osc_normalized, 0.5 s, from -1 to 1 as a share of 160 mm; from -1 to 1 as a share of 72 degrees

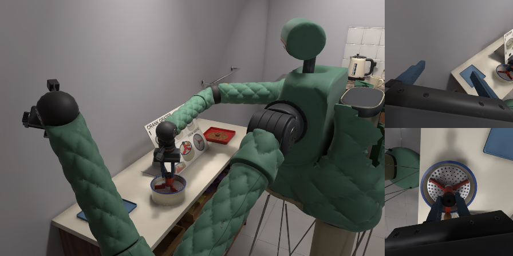R 542 206 115, 1 0 -100, 84 54 0, 30. L 568 671 496, 80 -31 -51, -53 -78 -35, 110. Camera -222 1087 834, 53 -75 -39, -81 -58 0

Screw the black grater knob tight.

[0.000, 0.000, 0.000, 0.001, 0.001, -0.829, 0.63, 0.000, 0.000, 0.000, 0.000, 0.000, 0.000, -1.00]
